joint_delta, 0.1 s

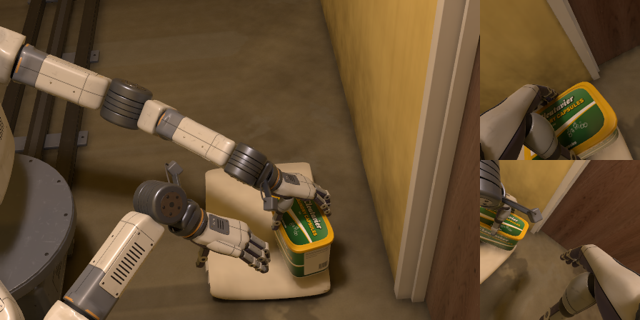R joints 59 52 -55 112 -132 82 -130, 577 -239 359, 0 0 -100, 100 0 0, 96, tips 15 -12 123, 21 106 124, 4 106 125, -13 107 122, -28 104 102. L joints 62 -7 -60 40 15 -66 62, 731 -30 209, 3 -2 -100, -98 -22 -2, 96, tips 15 12 123, 21 -110 122, 4 -110 123, -13 -109 121, -28 -103 103. Torso joints 74. Camera 617 -1032 1411, -1 71 -71, 100 -6 -7

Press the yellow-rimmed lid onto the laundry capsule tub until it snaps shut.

R500499500498501500499500 L492498498488498510501496t500470503i500519505m500510502r500507502l500498499
